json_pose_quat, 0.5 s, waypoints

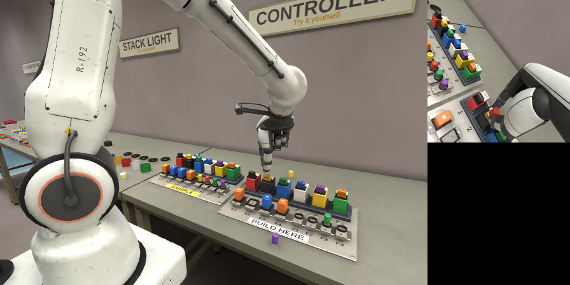R 561 -151 882, 3 1 -100, 89 45 3, 3, tips 21 48 176, 23 79 179, 9 64 89, -15 60 80, -31 59 73. Base. Camera -85 -353 1150, 82 51 -28, 52 -85 -4
{"arm": {"position": [0.561, -0.151, 0.882], "rotation": [0.008, 0.525, 0.851, 0.012], "gripper": 0.003, "thumb": [0.021, 0.048, 0.176], "index": [0.023, 0.079, 0.179], "middle": [0.009, 0.064, 0.089], "ring": [-0.015, 0.060, 0.080], "little": [-0.031, 0.059, 0.073]}, "base": [0.000, 0.000, 0.000]}

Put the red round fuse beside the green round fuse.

{"arm": {"position": [0.504, -0.259, 0.854], "rotation": [0.003, 0.521, 0.853, 0.008], "gripper": 0.000, "thumb": [0.024, 0.063, 0.172], "index": [0.026, 0.063, 0.173], "middle": [0.009, 0.063, 0.089], "ring": [-0.015, 0.061, 0.080], "little": [-0.030, 0.059, 0.073]}}
